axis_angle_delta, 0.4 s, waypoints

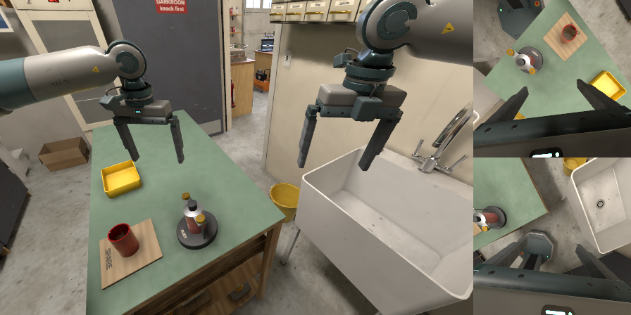R 488 -187 1181, 0 0 -100, 0 -100 0, 128. L 565 271 1114, 0 0 -100, 0 100 0, 128. Base. Camera 143 7 1441, 80 6 -60, 7 -100 0

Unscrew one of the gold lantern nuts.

right position: 0.0 0.0 0.0; rotation: 0.61 -0.79 0.00 0.1
left position: -1.4 -3.3 -3.3; rotation: 0.00 -0.01 -1.00 19.7; gripper: 7.9
base: 0.0 0.0 0.0
